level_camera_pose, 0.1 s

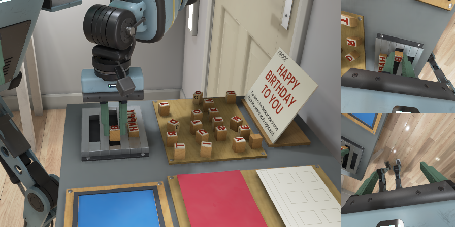R -301 299 564, 0 100 0, -59 0 -81, 110. L -95 452 707, 0 100 0, -99 0 -16, 20. Base. Camera 493, 2 51 86, 100 -4 0
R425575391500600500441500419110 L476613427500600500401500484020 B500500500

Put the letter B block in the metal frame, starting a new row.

L476613427500600500401500484000
